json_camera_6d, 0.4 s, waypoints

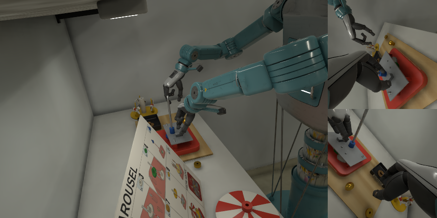R 48 -41 1028, 13 89 44, -92 27 -28, 19, tips 15 23 125, 16 70 126, 6 43 74. L 62 77 846, -27 88 40, 22 46 -86, 15, tips 15 -26 124, 15 -67 125, 7 -44 71. Base. Camera 1338, -13 -89 -44
{"right": {"position": [0.048, -0.041, 1.028], "rotation": [0.372, 0.369, -0.852, -0.920, 0.271, -0.284], "gripper": 0.019, "thumb": [0.015, 0.023, 0.125], "index": [0.016, 0.070, 0.126], "middle": [0.006, 0.043, 0.074]}, "left": {"position": [0.062, 0.077, 0.846], "rotation": [0.939, 0.142, 0.314, 0.219, 0.458, -0.862], "gripper": 0.015, "thumb": [0.015, -0.026, 0.124], "index": [0.015, -0.067, 0.125], "middle": [0.007, -0.044, 0.071]}, "base": [0.000, 0.000, 0.000]}

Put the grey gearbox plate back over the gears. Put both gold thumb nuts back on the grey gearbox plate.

{"right": {"position": [0.048, -0.042, 1.028], "rotation": [0.372, 0.369, -0.852, -0.920, 0.271, -0.284], "gripper": 0.018, "thumb": [0.015, 0.023, 0.125], "index": [0.015, 0.070, 0.125], "middle": [0.007, 0.043, 0.074]}, "left": {"position": [0.067, 0.039, 0.828], "rotation": [0.939, 0.142, 0.314, 0.219, 0.457, -0.862], "gripper": 0.014, "thumb": [0.015, -0.026, 0.125], "index": [0.015, -0.066, 0.125], "middle": [0.007, -0.044, 0.073]}, "base": [0.000, 0.000, 0.000]}
